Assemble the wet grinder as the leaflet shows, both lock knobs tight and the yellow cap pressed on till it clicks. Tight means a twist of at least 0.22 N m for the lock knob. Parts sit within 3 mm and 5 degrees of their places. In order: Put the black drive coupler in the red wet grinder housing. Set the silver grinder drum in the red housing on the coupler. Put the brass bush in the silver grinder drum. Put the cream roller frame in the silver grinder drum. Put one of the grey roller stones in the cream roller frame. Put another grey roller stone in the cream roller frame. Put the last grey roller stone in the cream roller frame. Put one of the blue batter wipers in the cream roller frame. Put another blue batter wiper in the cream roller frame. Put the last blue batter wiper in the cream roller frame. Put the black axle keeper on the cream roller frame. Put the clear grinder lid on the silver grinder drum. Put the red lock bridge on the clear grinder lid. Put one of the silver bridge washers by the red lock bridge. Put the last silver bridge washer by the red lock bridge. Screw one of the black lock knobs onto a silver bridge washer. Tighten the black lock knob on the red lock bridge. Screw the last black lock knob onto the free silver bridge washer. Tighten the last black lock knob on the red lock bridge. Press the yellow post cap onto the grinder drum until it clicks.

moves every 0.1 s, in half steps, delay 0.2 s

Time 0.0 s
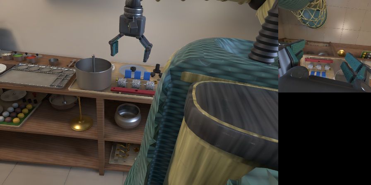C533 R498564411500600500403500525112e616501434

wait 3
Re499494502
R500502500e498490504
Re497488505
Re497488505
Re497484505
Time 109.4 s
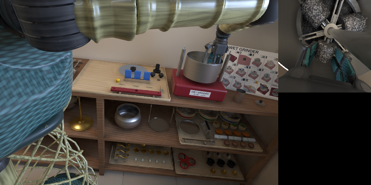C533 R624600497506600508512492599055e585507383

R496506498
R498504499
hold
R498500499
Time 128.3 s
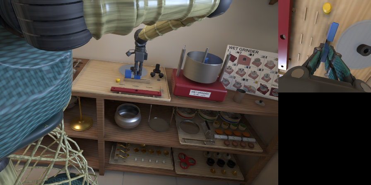C533 R512627510500600500505500600013e566510421

R506438496
R513418491
R530410479
R549416468500502500500
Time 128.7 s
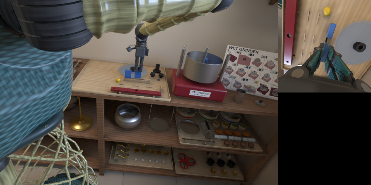C533 R513618510500600500505500600013e566505419

R562428459
R570436452497502501500
R575440452
R575440452
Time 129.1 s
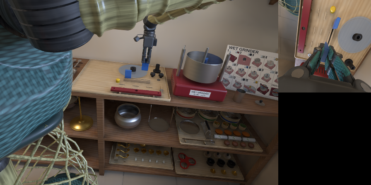C533 R524600502500600501506499600013e572494406

R576440450500502500500
R576440450e526478415
R576442450498502499500e523482418
R579442456498502499500e517482424
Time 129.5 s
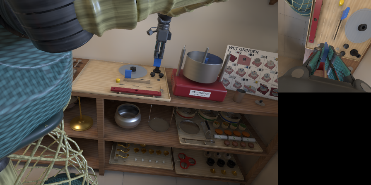C533 R541587491500600501507499600013e579487388

R583442472498502499500e513486437
R587442487498502499500
R589448504498502499500
R591454522
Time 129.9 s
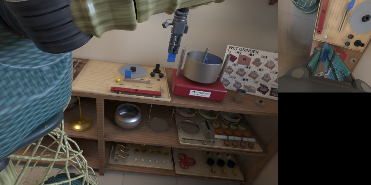C533 R558574483500600501509499600013e583484371

R589460541498502499500
R583470554
R577486560501502498500
R569504558
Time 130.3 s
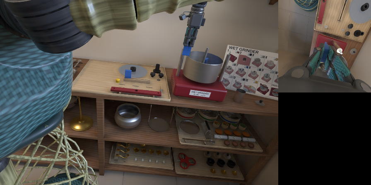C533 R578565488499600499510501600013e583482370

R552536548
R533564534502502496500
R514572516
R505564504501500498500
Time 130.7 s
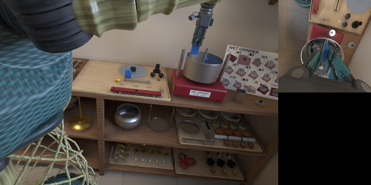C533 R592568499499600499511501599013e581486381

R498548499
R497534501
R497524501
R497516501
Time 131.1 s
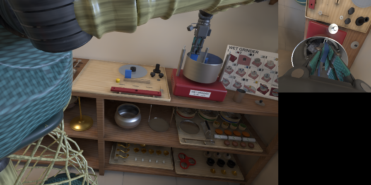C533 R593581500500600500511500599013e582492385

R498508499
R498506499
hold
hold
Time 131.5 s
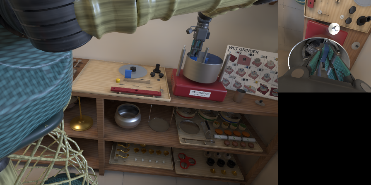C533 R593584501500600500511500599013e582494386

hold
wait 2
R499510502
R499520502500502500500
R497522501
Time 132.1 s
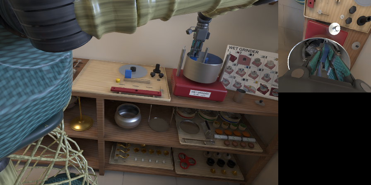C533 R593585501500600500511500599013e582494386

R498520499
R498520499
R500522500
R500522500
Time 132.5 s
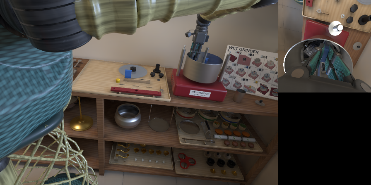C533 R593589501500600500512500599013e582496386

R500520500
R498516499
R497512501
R497506501500498500500
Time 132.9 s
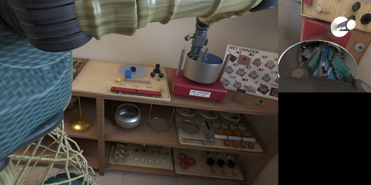C533 R593594501500600500512500599013e582499387

R500504500
hold
hold
R500502500500500500511
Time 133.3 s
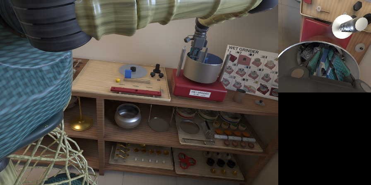C533 R593596501500600500511500599013e582500388

hold
hold
hold
R497490501
